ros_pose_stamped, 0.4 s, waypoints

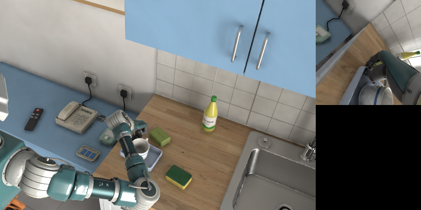R 556 -227 950, 0 -23 -97, 100 -1 0, 0, tips 16 40 124, 22 53 125, 8 52 124, -10 40 59, -21 40 54. Camera -319 -710 2096, 67 30 -68, 44 -90 4
pose: {position: {x: 0.5560, y: -0.2268, z: 0.9502}, orientation: {x: 0.705, y: 0.700, z: -0.081, w: 0.081}}
gripper: {position: 0.0000}
thumb: {thumb_x: 0.0159, thumb_y: 0.0396, thumb_z: 0.1235}
index: {index_x: 0.0224, index_y: 0.0530, index_z: 0.1246}
middle: {middle_x: 0.0077, middle_y: 0.0521, middle_z: 0.1242}
ring: {ring_x: -0.0096, ring_y: 0.0401, ring_z: 0.0591}
little: {little_x: -0.0211, little_y: 0.0396, little_z: 0.0539}

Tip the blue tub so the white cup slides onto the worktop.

pose: {position: {x: 0.5503, y: -0.2296, z: 0.9879}, orientation: {x: 0.709, y: 0.704, z: 0.024, w: -0.024}}
thumb: {thumb_x: 0.0205, thumb_y: 0.0788, thumb_z: 0.0994}
index: {index_x: 0.0190, index_y: 0.0340, index_z: 0.1146}
middle: {middle_x: 0.0044, middle_y: 0.0338, middle_z: 0.1129}
ring: {ring_x: -0.0101, ring_y: 0.0415, ring_z: 0.0564}
little: {little_x: -0.0211, little_y: 0.0406, little_z: 0.0515}
